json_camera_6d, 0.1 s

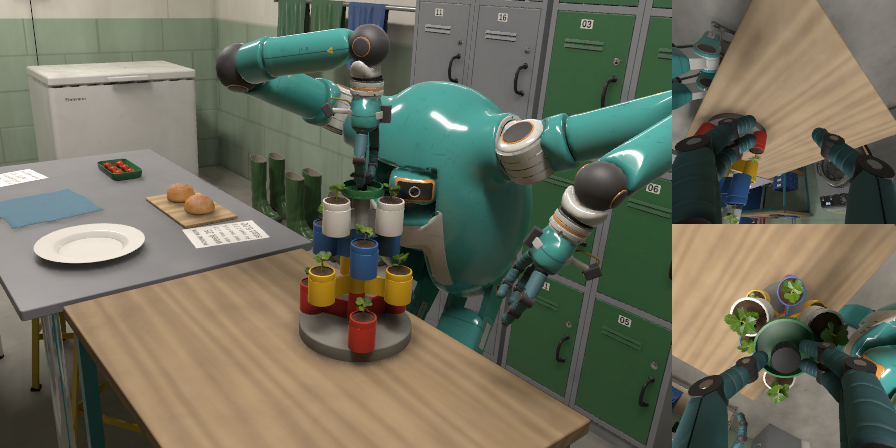R 51 -93 1211, -3 94 35, 21 -34 92, 34, tips 0 -26 146, 12 25 147, -12 25 147. L 279 130 1038, -45 79 41, -25 33 -91, 61, tips 0 40 146, 12 -39 147, -12 -39 147. Base. Camera 675, 3 -94 -35
{"right": {"position": [0.051, -0.093, 1.211], "rotation": [-0.977, -0.101, 0.189, 0.212, -0.339, 0.917], "gripper": 0.034, "thumb": [0.000, -0.026, 0.146], "index": [0.012, 0.025, 0.147], "middle": [-0.012, 0.025, 0.147]}, "left": {"position": [0.279, 0.130, 1.038], "rotation": [0.856, 0.515, -0.046, -0.250, 0.334, -0.909], "gripper": 0.061, "thumb": [0.000, 0.040, 0.146], "index": [0.012, -0.039, 0.147], "middle": [-0.012, -0.039, 0.147]}, "base": [0.000, 0.000, 0.000]}

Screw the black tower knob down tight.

{"right": {"position": [0.052, -0.093, 1.211], "rotation": [-0.970, 0.059, -0.237, -0.242, -0.352, 0.904], "gripper": 0.034, "thumb": [0.000, -0.025, 0.146], "index": [0.012, 0.024, 0.147], "middle": [-0.012, 0.024, 0.147]}, "left": {"position": [0.279, 0.129, 1.038], "rotation": [0.856, 0.515, -0.047, -0.250, 0.333, -0.909], "gripper": 0.062, "thumb": [0.000, 0.041, 0.146], "index": [0.012, -0.039, 0.147], "middle": [-0.012, -0.040, 0.147]}, "base": [0.000, 0.000, 0.000]}
